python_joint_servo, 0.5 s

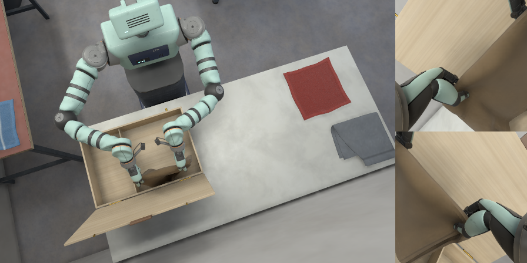R joints 80 60 -57 95 75 -82 80, 639 -207 1042, 17 -1 -99, 99 0 17, 3, tips 14 36 102, 18 51 106, 2 51 105. L joints 83 19 -45 76 61 -106 91, 640 -16 1043, 18 0 -98, -98 0 -18, 2, tips 15 -36 103, 18 -51 105, 2 -49 105. Torso joints 236. Base. Camera 747 17 2243, -19 7 -98, 31 95 1
right.servo_j([1.396, 1.047, -1.000, 1.662, 1.313, -1.440, 1.391])
right.gripper.move(0.003)
right.move_thumb(0.014, 0.036, 0.102)
right.move_index(0.018, 0.051, 0.106)
right.move_middle(0.002, 0.051, 0.105)
left.servo_j([1.454, 0.336, -0.791, 1.329, 1.066, -1.854, 1.587])
left.gripper.move(0.002)
left.move_thumb(0.015, -0.036, 0.103)
left.move_index(0.018, -0.051, 0.105)
left.move_middle(0.002, -0.049, 0.105)
torso.move(0.236)
base.move(0.000, 0.000, 0.000)

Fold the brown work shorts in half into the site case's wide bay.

right.servo_j([1.283, 1.121, -1.014, 1.879, 1.227, -1.451, 1.543])
right.gripper.move(0.000)
right.move_thumb(0.019, 0.069, 0.081)
right.move_index(0.016, 0.023, 0.091)
right.move_middle(0.004, 0.037, 0.098)
left.servo_j([1.325, 0.361, -0.834, 1.554, 1.066, -1.970, 1.753])
left.gripper.move(0.000)
left.move_thumb(0.019, -0.068, 0.081)
left.move_index(0.016, -0.023, 0.090)
left.move_middle(0.004, -0.037, 0.098)
